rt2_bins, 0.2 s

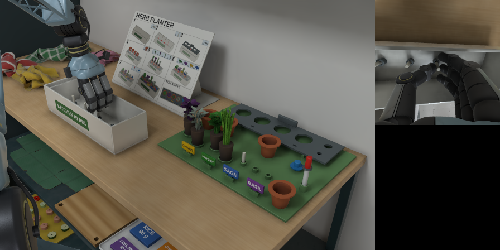R 777 258 72, 2 -16 -99, -45 -88 13, 5, tips 0 -14 176, 30 9 177, 0 14 179, -30 9 177. Base. Camera -190 -374 662, 81 27 -51, 31 -95 0

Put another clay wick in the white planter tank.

0 128 128 123 128 128 128 255 128 128 128 128 128 128 128 128 128 128 128 128 128 128 128
